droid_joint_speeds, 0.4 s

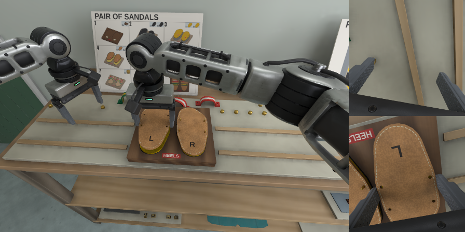R joints 80 -2 -82 75 78 -96 76, 435 80 73, 0 0 -100, 1 100 0, 91. L joints 75 54 -74 90 81 -94 98, 481 308 67, -1 0 -100, -90 44 1, 102. Torso joints 352. Base. Head 3 46. Camera 120 4 426, 69 4 -72, 5 -100 0

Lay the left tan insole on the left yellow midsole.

[-0.03, -0.01, -0.02, -0.03, -0.02, 0.03, -0.03, 0.21, 0.00, 0.00, 0.00, 0.00, 0.00, 0.00, 0.00, 0.07, 0.000, 0.000, 0.000, 0.000, 0.00, 0.00]
